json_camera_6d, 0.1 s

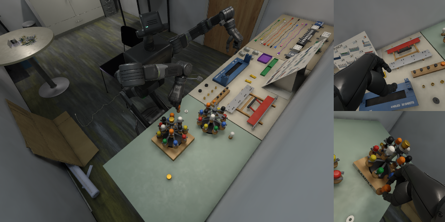R 67 -29 949, 5 60 80, -42 74 -52, 8, tips 15 29 124, 16 62 126, 6 44 67, -10 41 60, -21 40 54. L 428 -395 1063, -6 73 69, -81 -44 39, 19, tips 15 -23 125, 15 -71 126, 6 -43 74, -10 -41 66, -21 -39 60. Base. Camera 913, -6 -60 -80
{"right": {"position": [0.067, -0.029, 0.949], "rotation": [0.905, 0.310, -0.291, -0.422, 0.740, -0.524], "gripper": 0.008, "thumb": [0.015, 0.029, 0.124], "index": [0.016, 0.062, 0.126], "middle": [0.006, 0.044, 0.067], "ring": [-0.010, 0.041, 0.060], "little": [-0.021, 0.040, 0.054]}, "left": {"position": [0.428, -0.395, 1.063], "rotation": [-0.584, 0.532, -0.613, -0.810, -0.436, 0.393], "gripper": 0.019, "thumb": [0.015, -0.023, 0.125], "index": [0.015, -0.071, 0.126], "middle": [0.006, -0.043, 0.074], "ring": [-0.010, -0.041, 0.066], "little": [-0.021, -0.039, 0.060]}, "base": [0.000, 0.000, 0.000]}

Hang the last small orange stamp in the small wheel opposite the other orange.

{"right": {"position": [0.110, -0.012, 0.907], "rotation": [0.952, 0.208, -0.225, -0.301, 0.769, -0.563], "gripper": 0.000, "thumb": [0.017, 0.041, 0.121], "index": [0.017, 0.051, 0.122], "middle": [0.006, 0.043, 0.064], "ring": [-0.010, 0.042, 0.057], "little": [-0.021, 0.041, 0.052]}, "left": {"position": [0.428, -0.396, 1.063], "rotation": [-0.584, 0.533, -0.613, -0.810, -0.435, 0.393], "gripper": 0.020, "thumb": [0.015, -0.023, 0.124], "index": [0.015, -0.071, 0.126], "middle": [0.006, -0.044, 0.074], "ring": [-0.010, -0.041, 0.065], "little": [-0.021, -0.039, 0.060]}, "base": [0.000, 0.000, 0.000]}
